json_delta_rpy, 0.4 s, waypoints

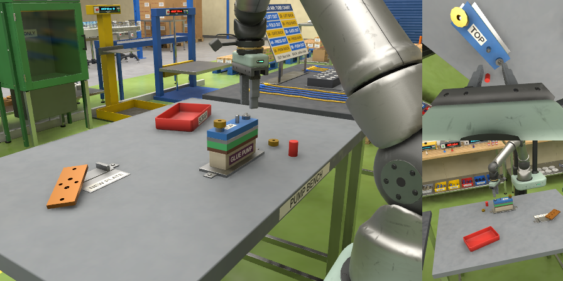R 484 -377 151, 0 0 -100, 82 -58 0, 42. Base. Camera 6 487 383, 54 -78 -32, -83 -56 -1

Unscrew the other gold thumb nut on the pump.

{"arm": {"position": {"x": 11.0, "y": 81.9, "z": 16.8}, "rotation": {"roll": 0.0, "pitch": -0.1, "yaw": -46.6}}}
